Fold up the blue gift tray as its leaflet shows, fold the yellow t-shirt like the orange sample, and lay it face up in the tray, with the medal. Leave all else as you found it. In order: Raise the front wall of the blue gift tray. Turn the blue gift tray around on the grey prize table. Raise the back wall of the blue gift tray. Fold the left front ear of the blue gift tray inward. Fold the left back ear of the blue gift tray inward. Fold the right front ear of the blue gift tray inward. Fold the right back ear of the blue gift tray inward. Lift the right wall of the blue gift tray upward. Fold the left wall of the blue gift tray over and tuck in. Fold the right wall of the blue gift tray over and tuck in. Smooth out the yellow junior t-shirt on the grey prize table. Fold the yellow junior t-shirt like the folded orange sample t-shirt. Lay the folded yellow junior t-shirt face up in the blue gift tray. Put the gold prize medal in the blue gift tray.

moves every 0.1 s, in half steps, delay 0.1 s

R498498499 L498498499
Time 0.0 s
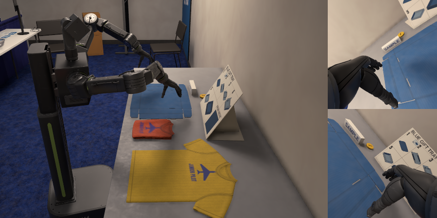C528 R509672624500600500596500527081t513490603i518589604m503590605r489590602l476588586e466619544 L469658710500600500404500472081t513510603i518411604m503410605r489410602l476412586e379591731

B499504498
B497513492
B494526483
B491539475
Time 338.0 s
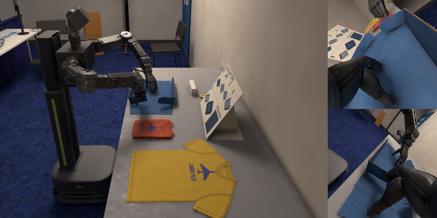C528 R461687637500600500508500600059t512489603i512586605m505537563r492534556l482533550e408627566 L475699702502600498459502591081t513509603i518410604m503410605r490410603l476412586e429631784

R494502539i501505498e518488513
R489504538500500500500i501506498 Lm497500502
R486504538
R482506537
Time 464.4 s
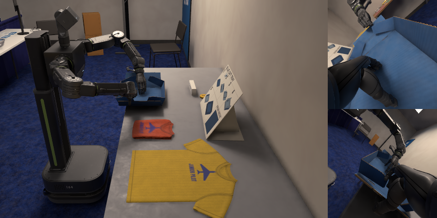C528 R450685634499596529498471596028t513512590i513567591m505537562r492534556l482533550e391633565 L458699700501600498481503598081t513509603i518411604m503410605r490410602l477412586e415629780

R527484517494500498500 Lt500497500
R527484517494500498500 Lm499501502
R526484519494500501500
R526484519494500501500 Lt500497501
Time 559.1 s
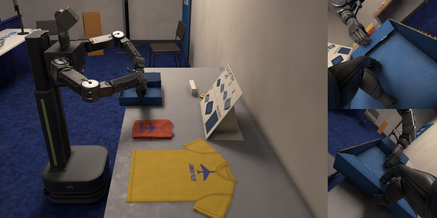C528 R462688650500600507498493600036t513516604i518564606m503566606r489563602l476565592e407646578 L458698700501600497481503598081t514508602i518411604m504410605r490410602l477412586e415629780

Rm501490497
Ri499497499
Rm500491498 Lm499510502
Rm500491498
Ri500499500
hold
Lt502498500
Ri501499501m500491498
Ri501500501
hold
Lt501498501
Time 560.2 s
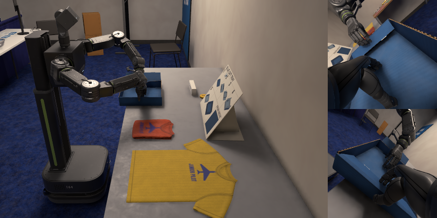C528 R461688650500600507498493600034t513516604i518562606m503563605r489563602l476565592e407646578 L458699699501600497481503598081t514509602i518411604m503410605r490410602l477412586e415629780

hold
hold
Lm499509503
Ri500501499
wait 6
Lm500509503
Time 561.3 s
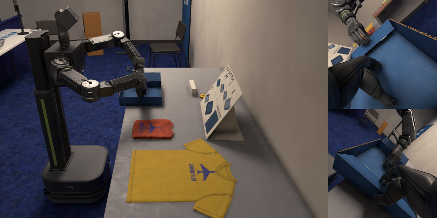C528 R461688650500600507498493600034t513516604i518563605m503563605r489563602l476565592e407646578 L458699699501600498481503598081t513508602i518411604m503410605r490410602l477412586e415629780

hold
hold
hold
hold
Rm501492499
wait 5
Rm500492498
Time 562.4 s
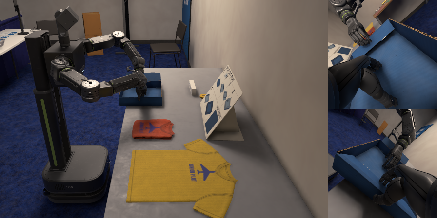C528 R462688650500600507498493600034t513516604i518563605m504562605r489563602l476565592e407646578 L458698699501600497481503598081t514508603i518411604m504410605r490410602l477412586e415629780

hold
hold
hold
Rm500493498
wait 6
Lm499510502
hold
hold
R502506494
R501508493 Lm499509503
R502508491
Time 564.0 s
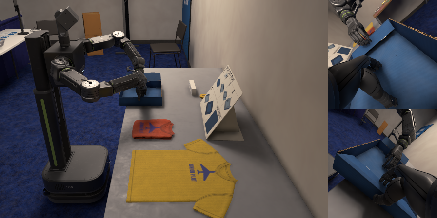C528 R461688650500600507498493600034t513516604i518563605m503563605r489563602l476565592e407646578 L458699699501600498481502598081t513509602i518411604m503410605r490410602l477412586e415629780

R502508491
R502508491
hold
hold
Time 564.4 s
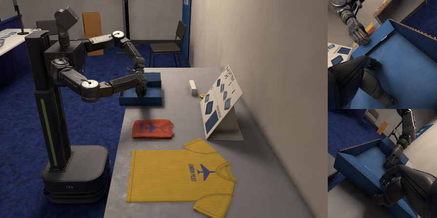C528 R462689649500600508498492600035t513516604i518563605m503563605r489563602l476565592e407646578 L458699699501600498481503598081t513508603i518411604m503410605r490410602l477412586e415629780

hold
hold
Ri499499501
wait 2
R502506491497502500500m501491498
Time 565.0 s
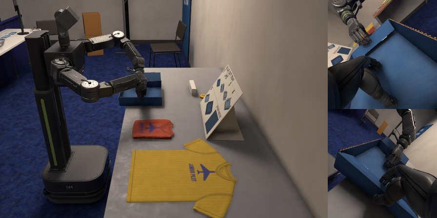C528 R461689649500600508498492600035t513516604i517563606m503564605r489563602l476565592e407646578 L458698699501600498481503598081t513508603i518411604m503410605r490410602l477412586e415629780

R502506488 Lm500510503
R503506487
R503506487m500490498
R502506488i500498499
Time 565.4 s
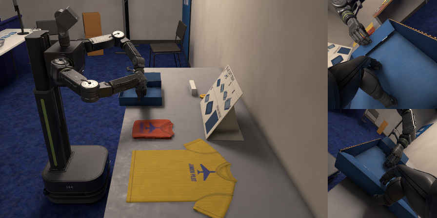C528 R462689649500600507498493600036t513516604i517564606m504565606r489563602l476565592e406646578 L458698699501600497481503598081t514508603i518411604m503410605r490410602l477412586e415629780

R500506490497502500500m500488497
Ri500497499
Ri500496499m500487496
Rm500486496
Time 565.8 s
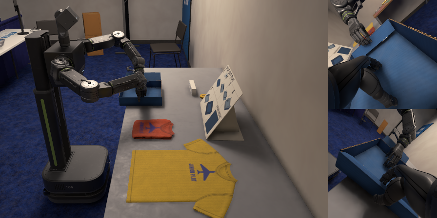C528 R462689648500600507499493600036t513516604i517564605m504565606r489563602l476565592e406646577 L458698699501600497481503598081t514508603i518411604m504410605r490410602l477412586e415629780

hold
Ri501496500m500486496 L499522502m499510502
Rm500485495
hold
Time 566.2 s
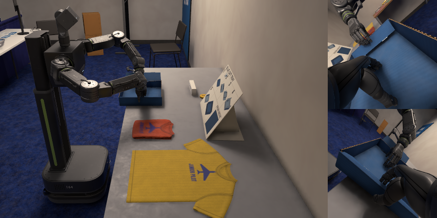C528 R461689648500600507499493600036t513516604i518563605m503565606r489563602l476565592e406646577 L458698699501600498481503598081t514508603i518411604m504410605r490410602l477412586e415629780

Rm500485495
hold
hold
Ri499496500m501485496
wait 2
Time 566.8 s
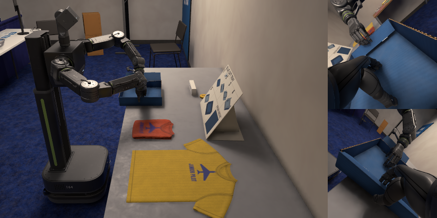C528 R462689648500600507499493600034t513516604i518563606m503563605r489563602l476565592e406646577 L458699699501600498481502598081t514508603i518411604m503410605r490410602l477412586e415629780

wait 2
Lt500498500
Ri500497499 Lm499511503
hold
Rm500486495
R502504491499500502500
